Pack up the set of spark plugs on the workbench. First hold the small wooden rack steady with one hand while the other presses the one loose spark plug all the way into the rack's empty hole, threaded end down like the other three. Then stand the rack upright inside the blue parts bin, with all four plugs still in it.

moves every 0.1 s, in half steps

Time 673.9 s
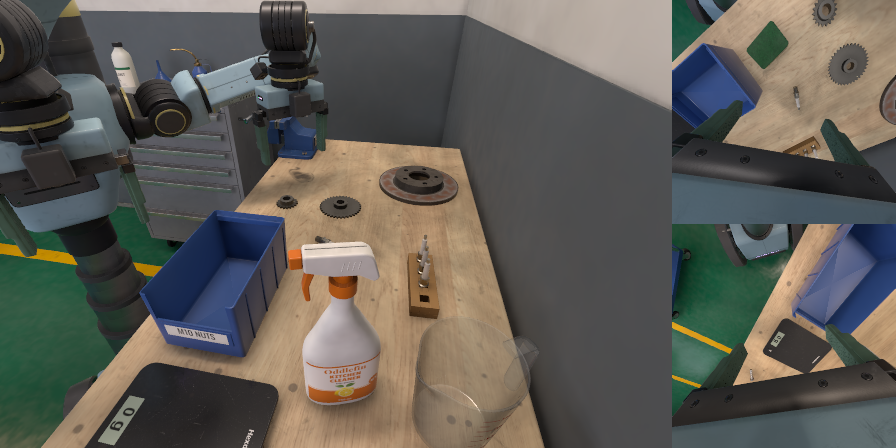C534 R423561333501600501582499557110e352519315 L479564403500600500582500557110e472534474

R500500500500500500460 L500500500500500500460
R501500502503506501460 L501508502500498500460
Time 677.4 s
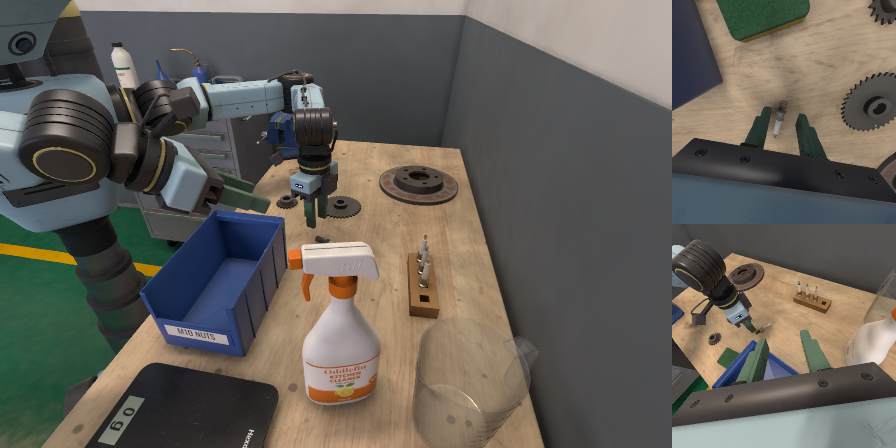C534 R472559354567557547557500418045e362535317 L488607407501600500550500586035e471554481

L502542496
L503552498
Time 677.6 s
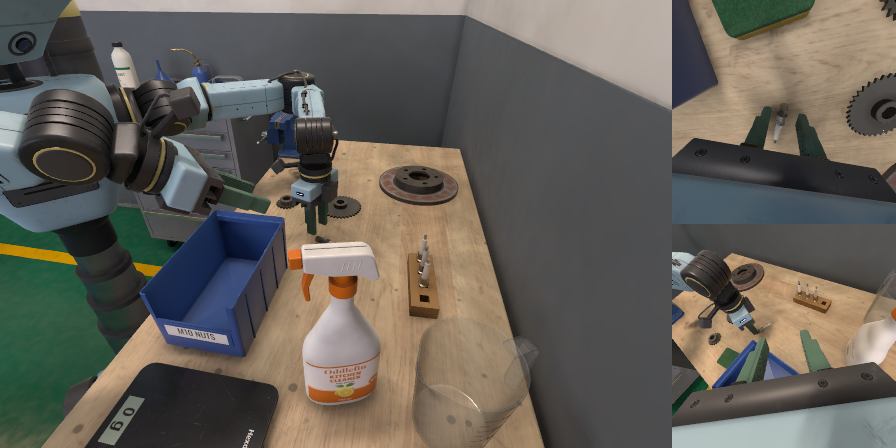C534 R472559354567557547557500418045e362535317 L489612407501600500550500586035e471554481

L502546499
L500534500
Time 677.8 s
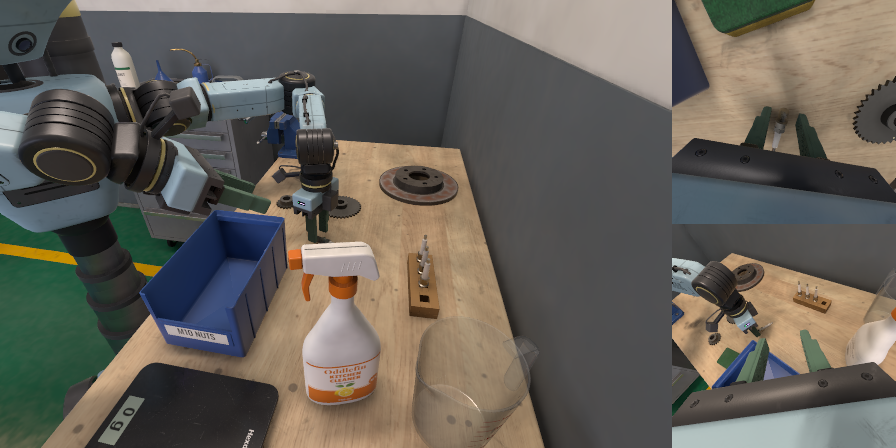C534 R472559354567557547557500418045e362535317 L489617407501600500550500586035e472554480

L500524500
L500518500
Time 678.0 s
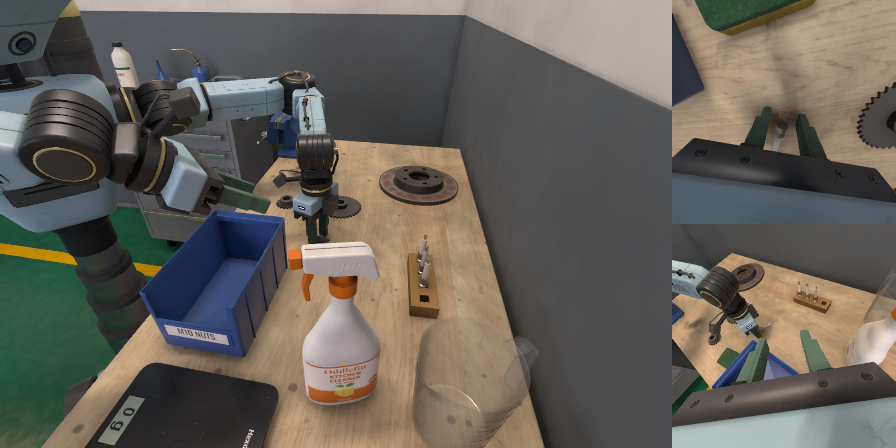C534 R472559354567557547557500418045e362535317 L489618407501600500550500586035e472554480

L500510500
hold
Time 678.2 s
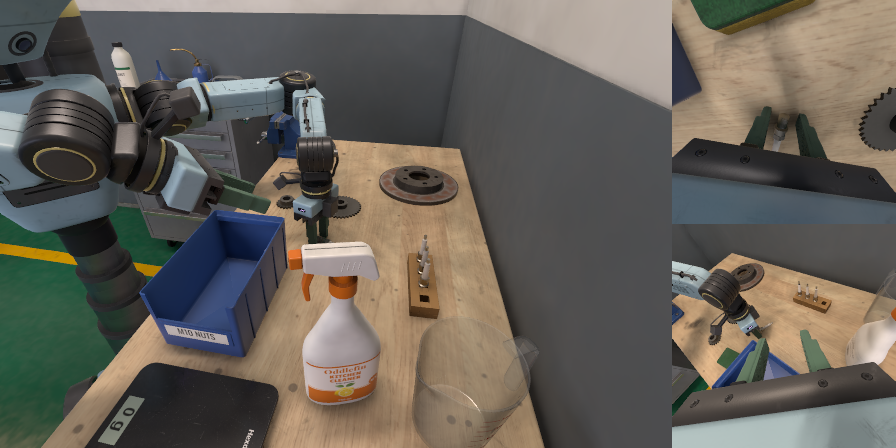C534 R472559354567557547557500418045e362535317 L489620407501600500550500586035e472554480

hold
L500500500500500500464
hold
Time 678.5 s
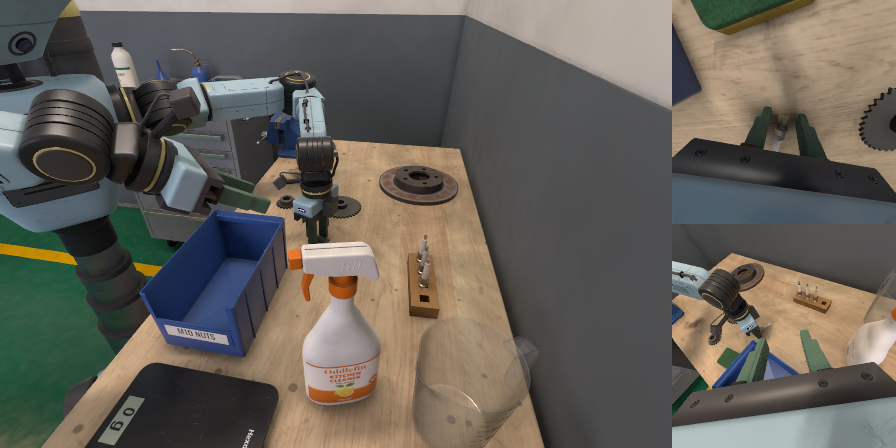C534 R472559354567557547557500418045e362535317 L489620407501600500550500586029e472554480

hold
hold
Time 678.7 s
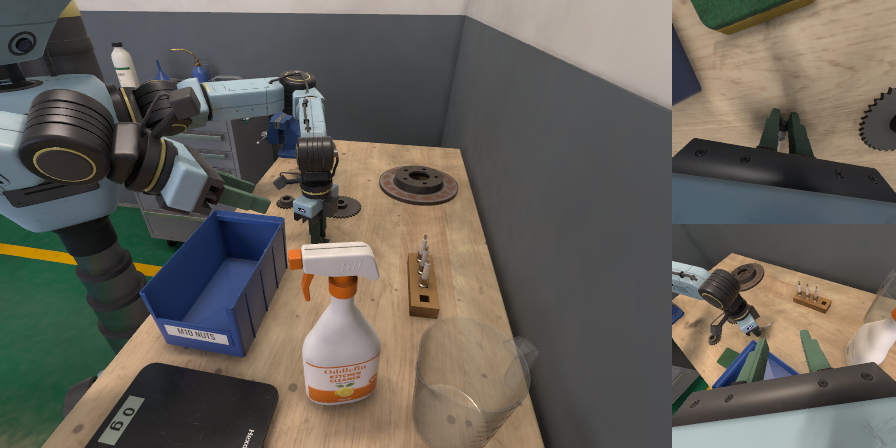C534 R472559354567557547557500418045e362535317 L489620407501600500550500586013e472554480

hold
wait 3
L500480500
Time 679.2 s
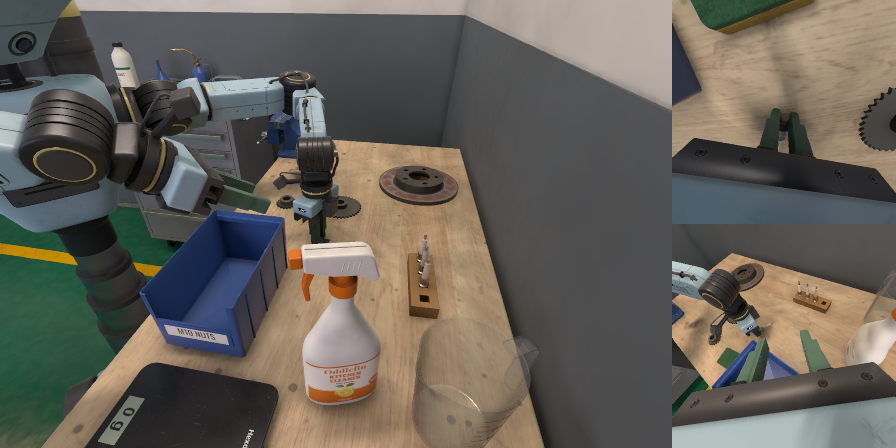C534 R472559354567557547557500418045e362535317 L489620407501600500550500586013e472554480

L502458499500504500500
L505440493500518500500
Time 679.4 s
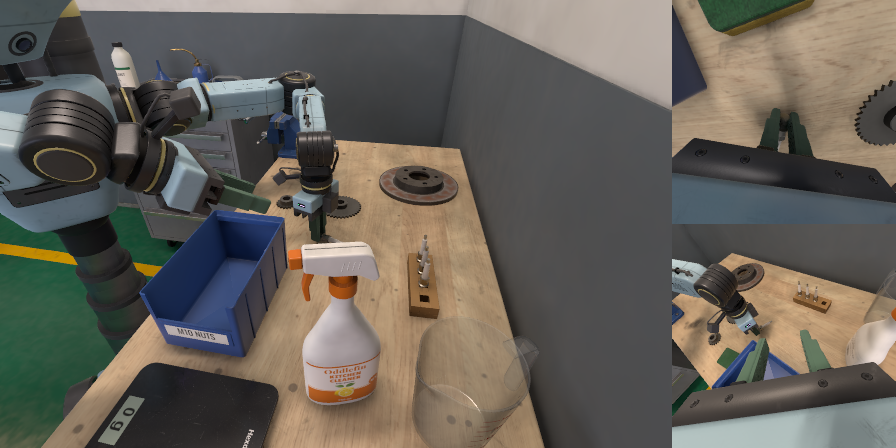C534 R472559354567557547557500418045e362535317 L489616407501600500551500586013e472554480

L507432484500534500500
L509432476500544500500
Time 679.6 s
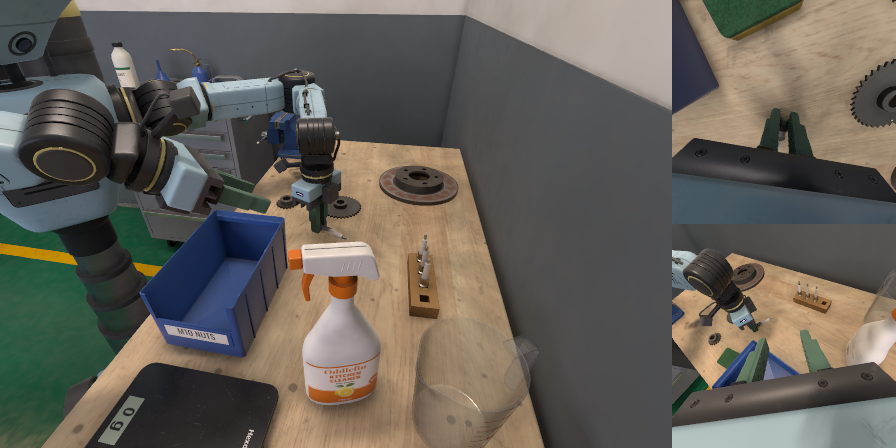C534 R472559354567557547557500418045e362535317 L490608405501600500561500579013e472552479

L508440474500550500500
L507446473500552500500
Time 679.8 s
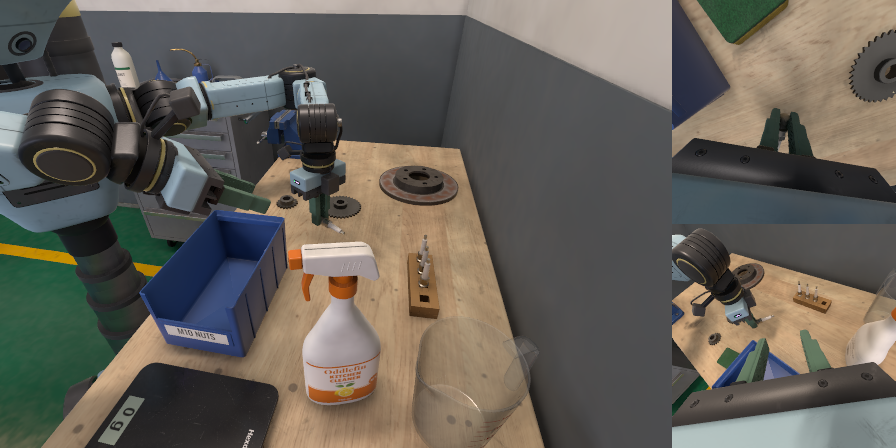C534 R472559354567557547557500418045e362535317 L491602402500600500574500567013e473549476

L507448468499552498500
L505454465499552498500
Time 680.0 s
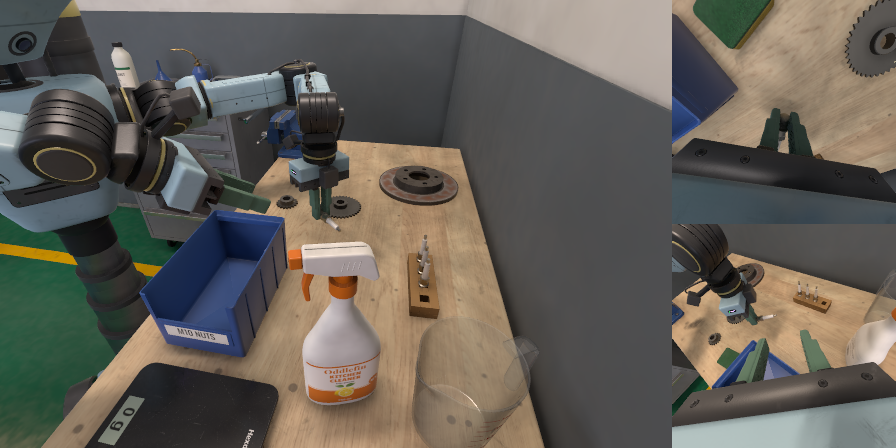C534 R472559354567557547557500418045e362535317 L491596399501600499586500551013e475546473

L502458464500552500500
L501462462500552500500
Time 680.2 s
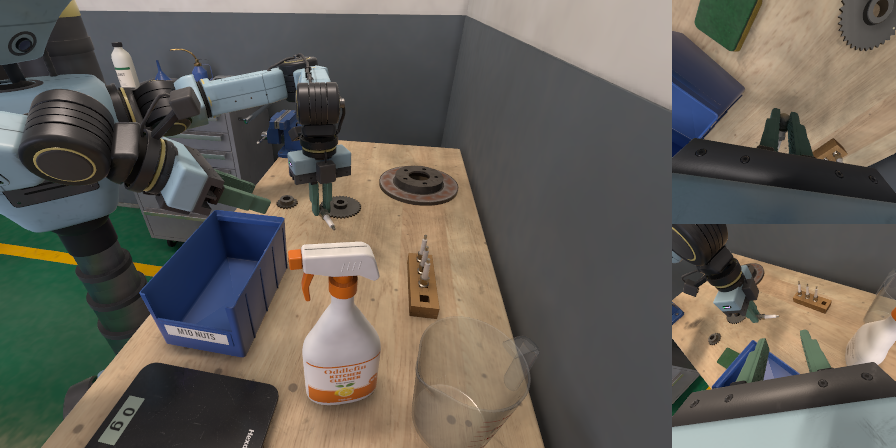C534 R472559354567557547557500418045e362535317 L491591395500600499594500533013e476543470

L500466461500552500500
L498468462500552500500
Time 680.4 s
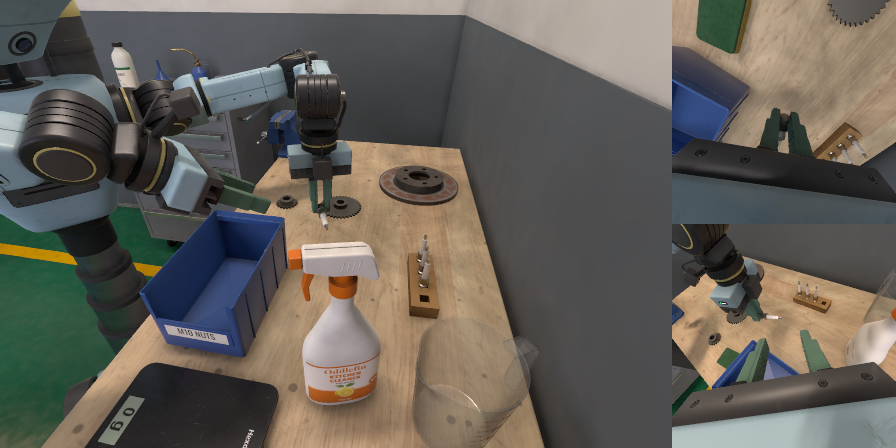C534 R472559354567557547557500418045e362535317 L491587391500600499599500514013e477539465

L497472460500554500500
L499474459499552498500
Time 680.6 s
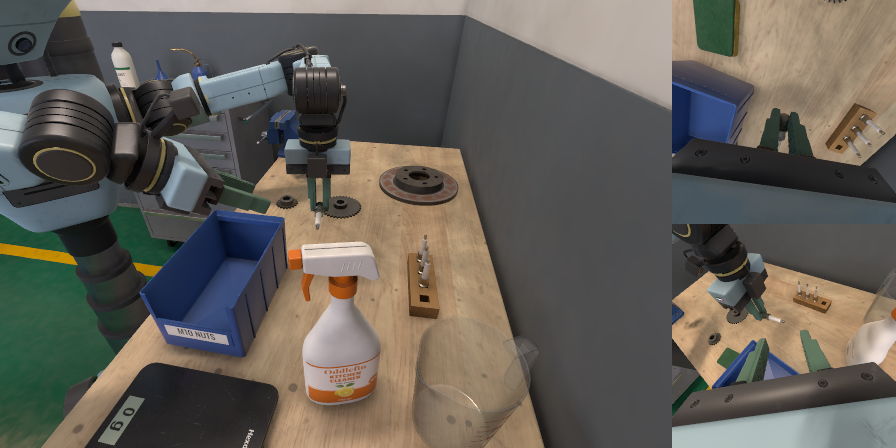C534 R472559354567557547557500418045e362535317 L491584387500600499600500494013e478537461

L499476459499552498500
L499478459500552500500
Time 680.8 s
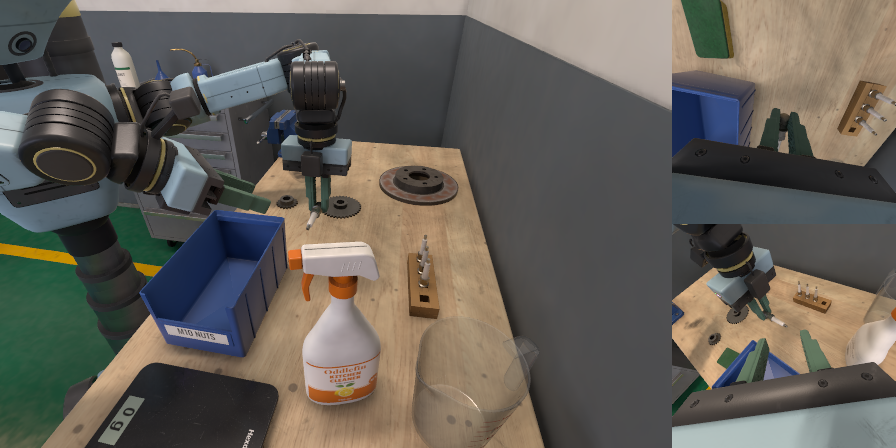C534 R472559354567557547557500418045e362535317 L491582382500600499597500475013e478534457

L500480461500552500500
L503480461500552500500
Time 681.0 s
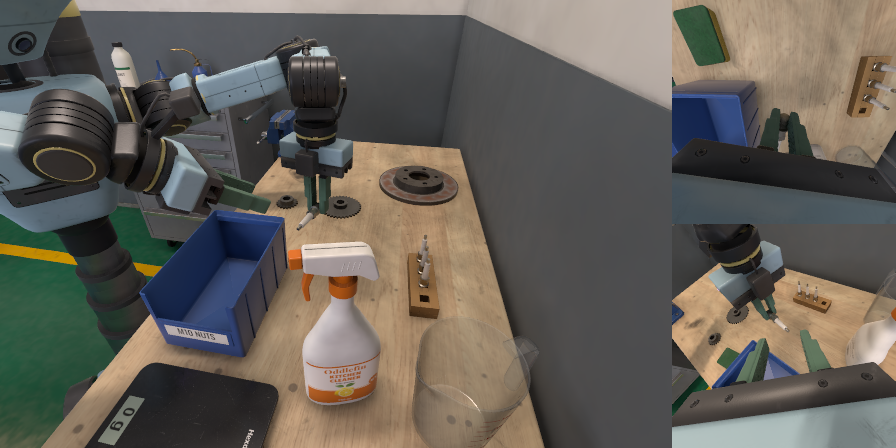C534 R472559354567557547557500418045e362535317 L491579378500600499590500457013e479533452

L503480461500552500500
L504478463500552500500
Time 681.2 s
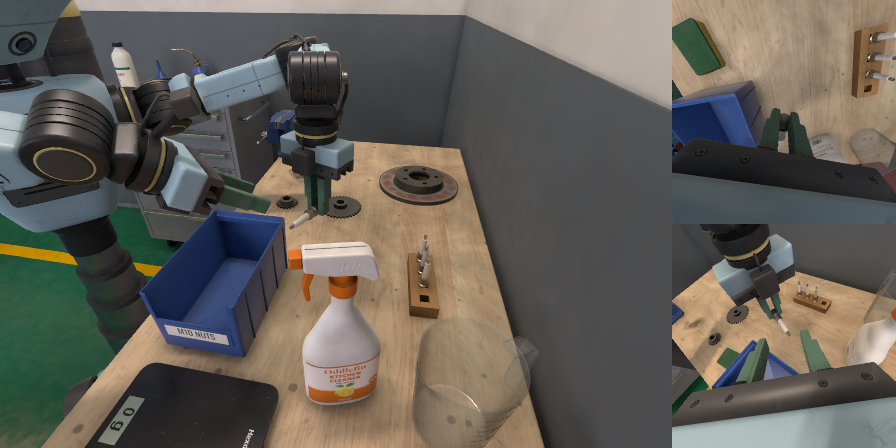C534 R472559354567557547557500418045e362535317 L491577373500600500580500440013e479531448

L499478463499550498500
L487482461499540498500
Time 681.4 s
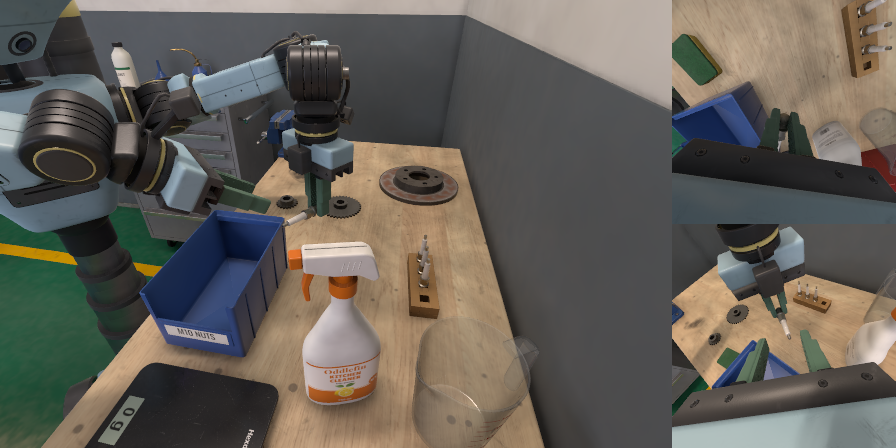C534 R472559354567557547557500418045e362535317 L491575370500600500568500426013e479530444

L473488462500528500500
L468494470500514500500
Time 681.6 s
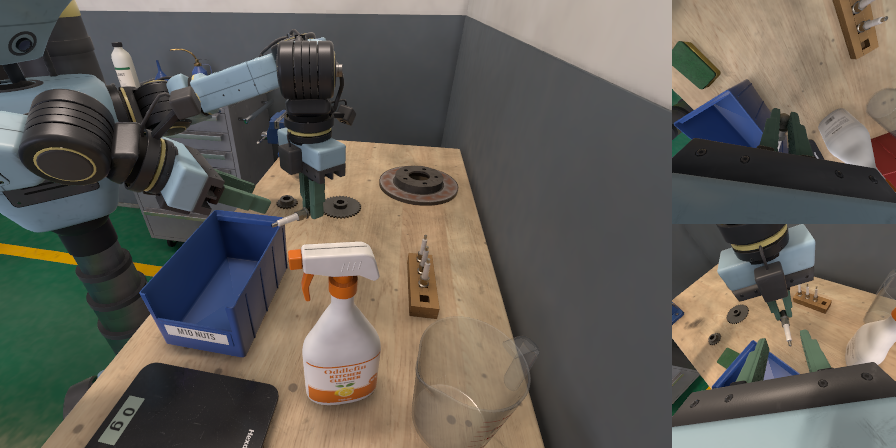C534 R472559354567557547557500418045e362535317 L489574365500600500559500419013e479529440

L474498478
L485500490
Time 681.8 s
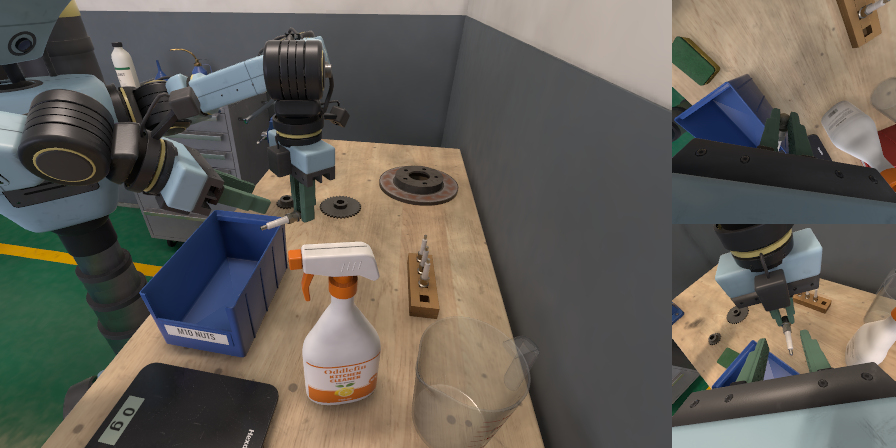C534 R472559354567557547557500418045e362535317 L486573363500600500557500418013e479528438

L496500498
L500500500
hold
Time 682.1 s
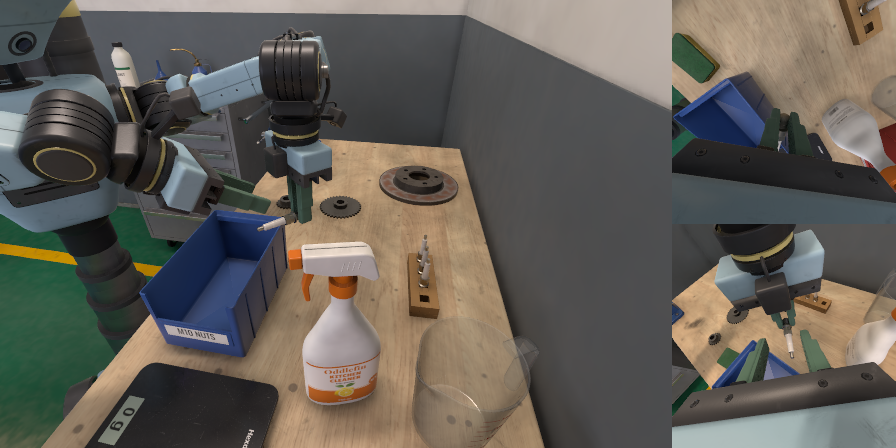C534 R472559354567557547557500418045e362535317 L485573362500600499557500418013e479528438

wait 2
L501500502
L501498502
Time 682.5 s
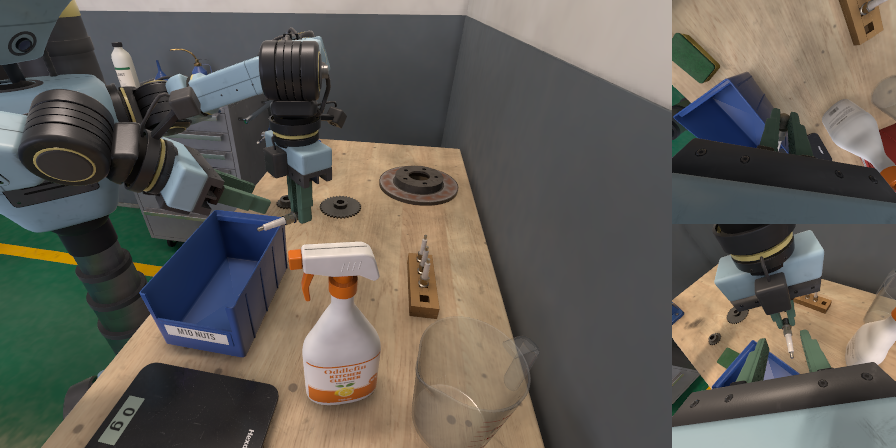C534 R472559354567557547557500418045e362535317 L485573363500600500558500418013e479528438

L501498502
hold
hold
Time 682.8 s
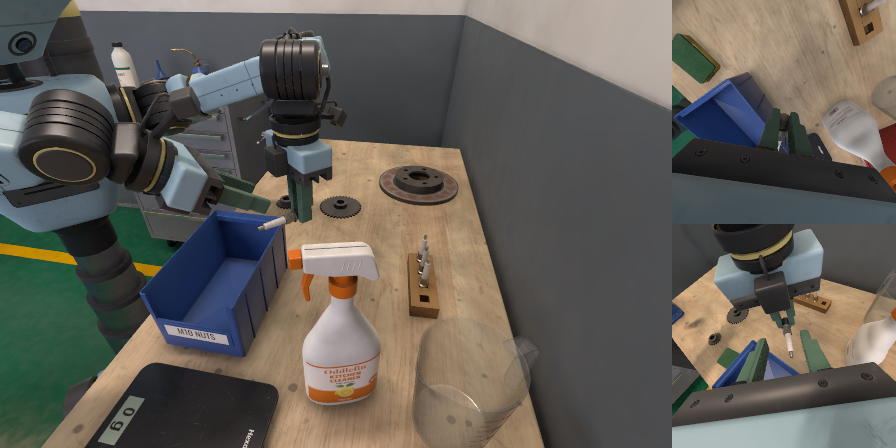C534 R472559354567557547557500418045e362535317 L485573363500600500558500418013e479528438

R513516506500500500491
R525534511
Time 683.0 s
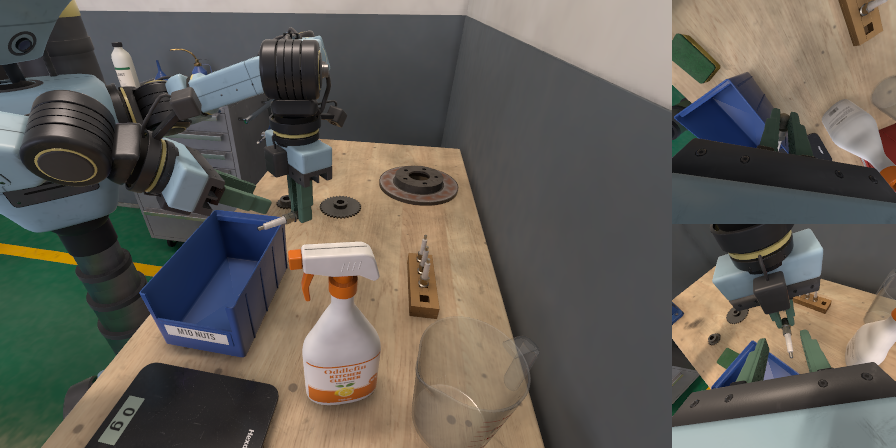C534 R473561354567557547557500418043e362536318 L485573363500600500558500418013e479528438

R529548513
R523548512
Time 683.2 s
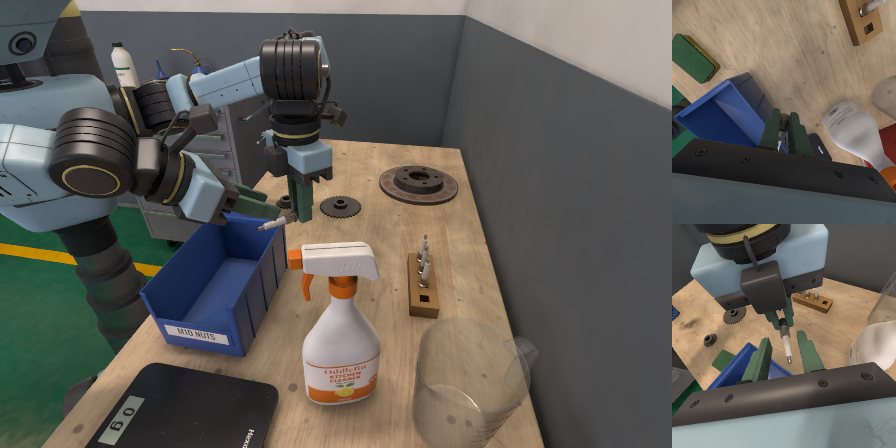C534 R476566356567557547557500418036e365539320 L485573363500600499558500418013e479528438

R512540509
R504528502
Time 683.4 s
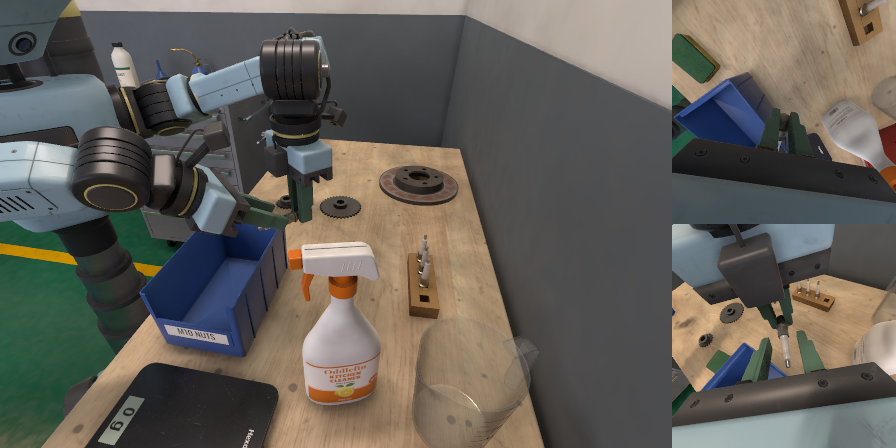C534 R477569357567557547557500418036e367542321 L485573363500600500558500418013e479528438

R500514500
hold
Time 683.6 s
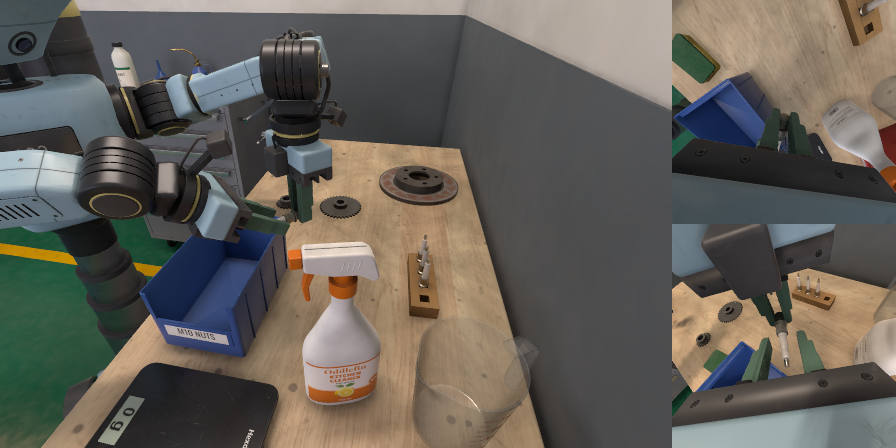C534 R478572357567557547557500418036e367543321 L485573363500600500558500418013e479528438

hold
R500500500500500500464
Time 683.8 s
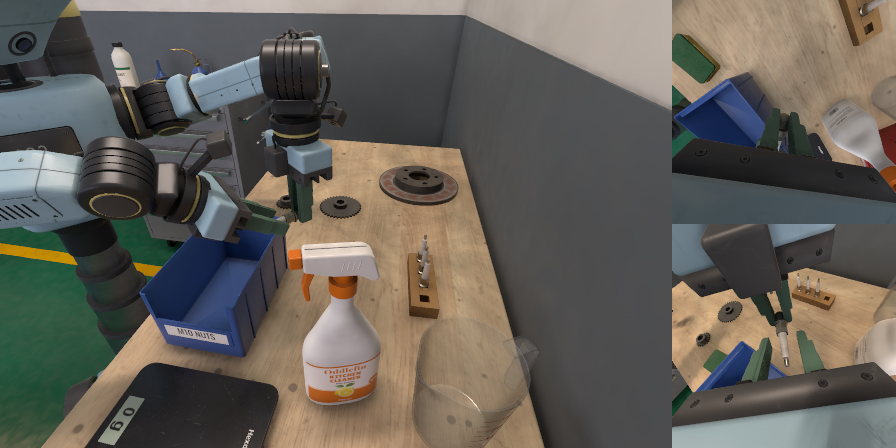C534 R478572357567557547557500418036e367543321 L485573363500600499558500418013e479528438

hold
hold
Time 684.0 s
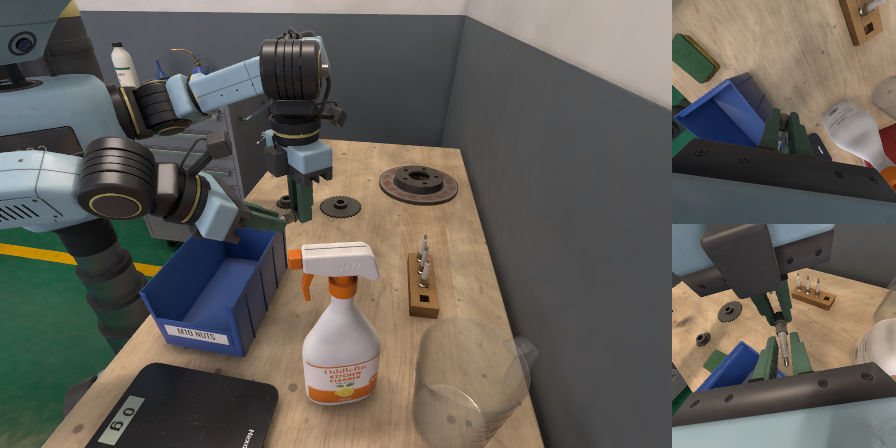C534 R478572357567557547557500418011e367543321 L485573363500600499558500418013e479528438

hold
hold
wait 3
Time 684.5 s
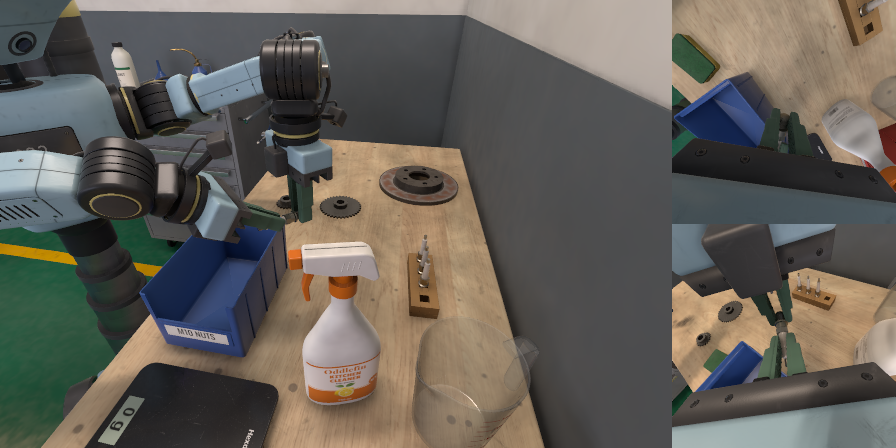C534 R478572357567557547557500418009e367543321 L485573363500600499558500418013e479528438

L500500500500502500523
hold
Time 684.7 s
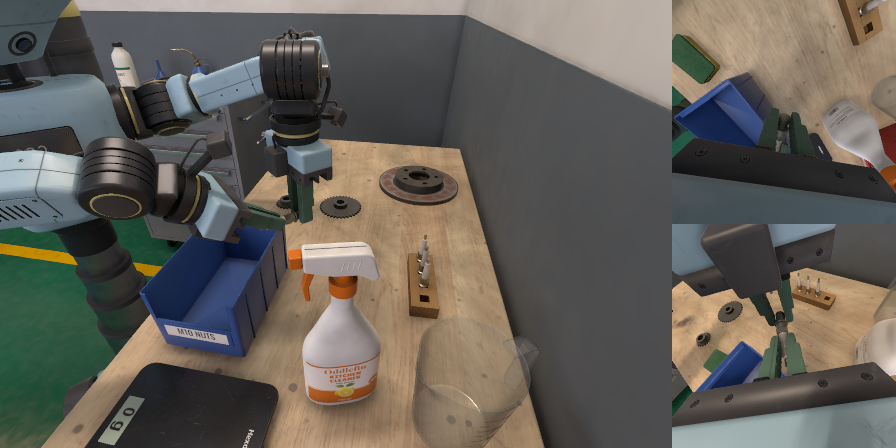C534 R478572357567557547557500418009e367543321 L485573363500600499557500418023e479528438

hold
hold
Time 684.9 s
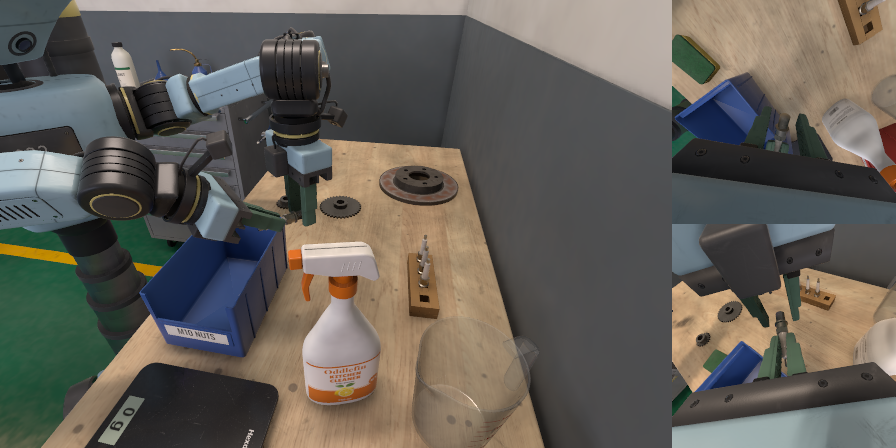C534 R478572357567557547557500418009e367543321 L485573363500600499557500418036e479528438

L505492504
L513476511e496486505
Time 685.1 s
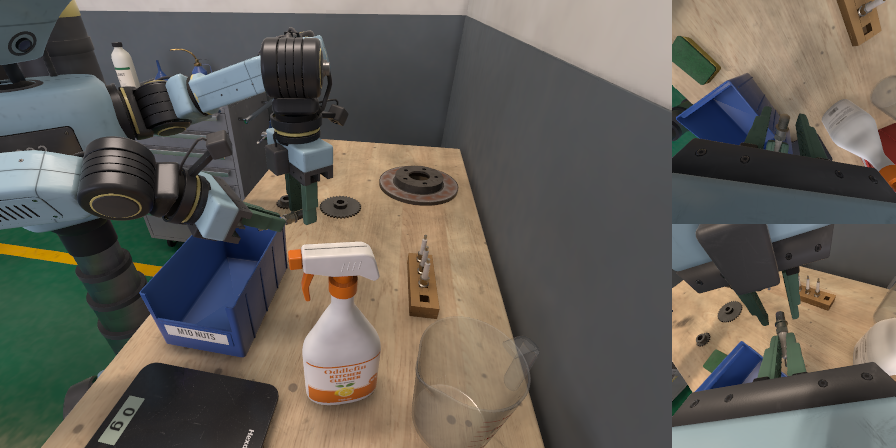C534 R478572357567557547557500418009e367543321 L486572363500600500557500418036e479528438

L534470519499494503540
L558482529498482504540
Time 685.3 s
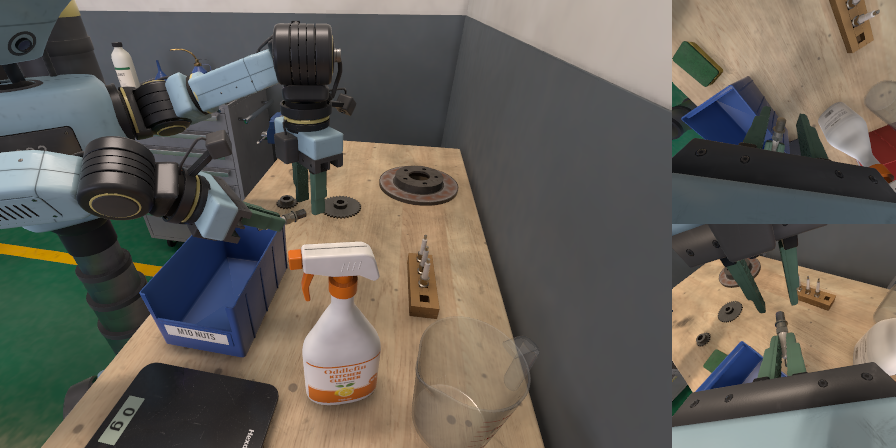C534 R478572357567557547557500418009e367543321 L489569365499600499558500419037e478526439

R495498496499504503500 L580504534496472505540
R485494486497512506500 L593522532496468505533
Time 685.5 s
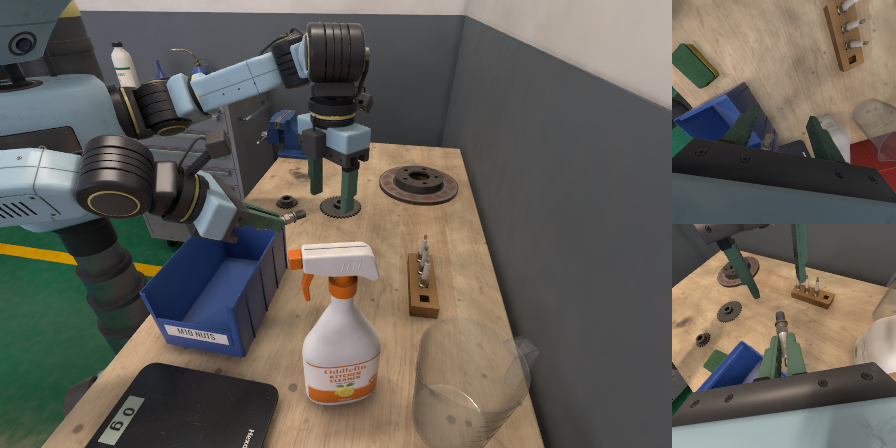C534 R477572356567558545555500417009e366543321 L500570369497600497568500427074e479528442

R470484476494522510500 L596532530496464505500
R457476465491532517500 L597534527496462505500e503516501
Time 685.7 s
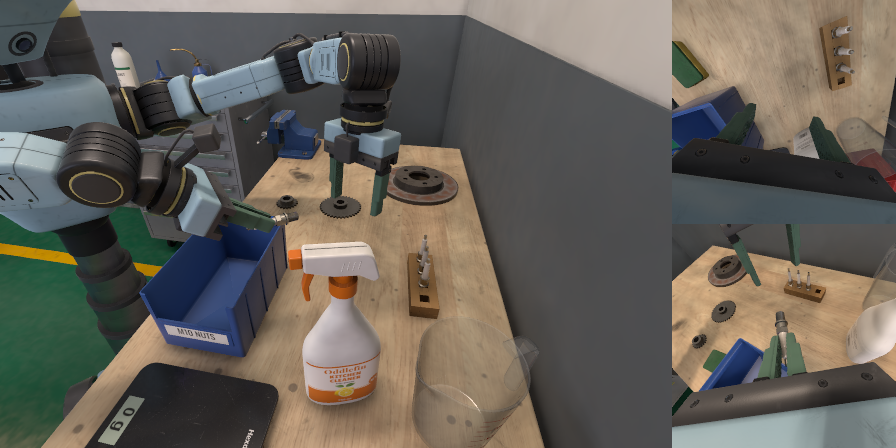C534 R474571354569561540550500413009e363537319 L507572372496600495575500434076e479531442

R448474459490540522500 L599538528494462506500e505514488
R445474458491544524500 L599540528493462504500e504518484
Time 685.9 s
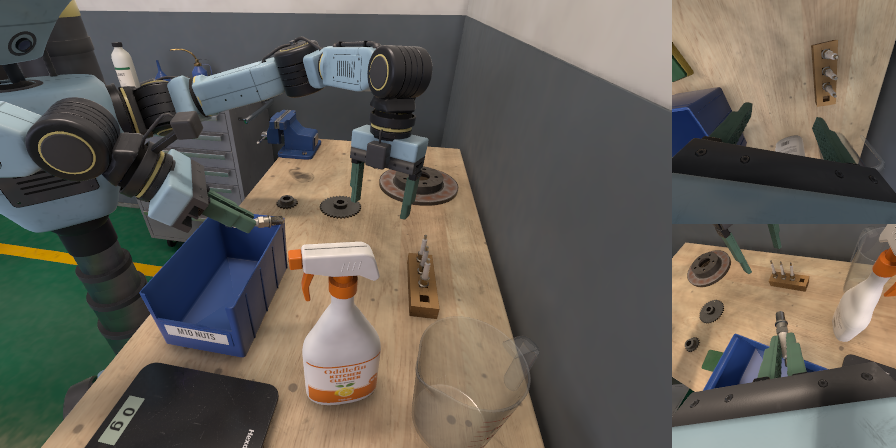C534 R468567349568569524533500406009e359525319 L521577376494599492586501448085e480532441

R448476459494544525500 L592548527494462501500
R449476460495544526500 L588556528494462501500
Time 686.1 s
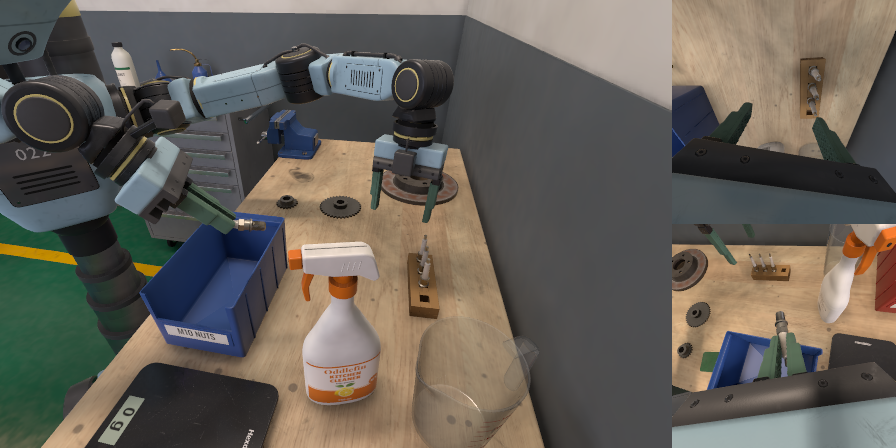C534 R462564344565575512518500402009e355515321 L530582379494599489592501461085e480535439

R451478464497546527500 L579562528494462501500
R454478469499546526500 L564564527496464500500
